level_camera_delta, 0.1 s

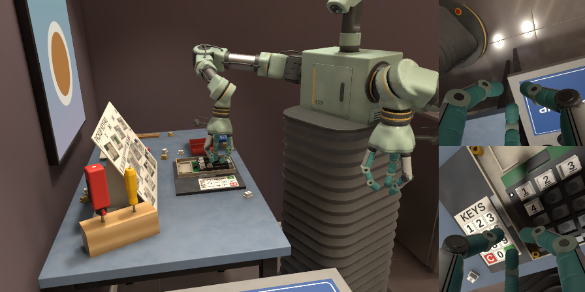R -27 510 1234, -13 98 -14, 77 19 61, 23, tips 0 -20 147, 17 10 146, -17 10 146. L 365 397 768, 0 100 0, 40 0 -92, 25, tips 0 20 147, 18 -10 147, -18 -10 147. Base. Camera 1446, -1 35 94, 100 4 0

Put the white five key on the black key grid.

R537501441502502491501t500500500i499499500m500500500 L500500499500500500499t500500500i500500500m501500500 B500500500
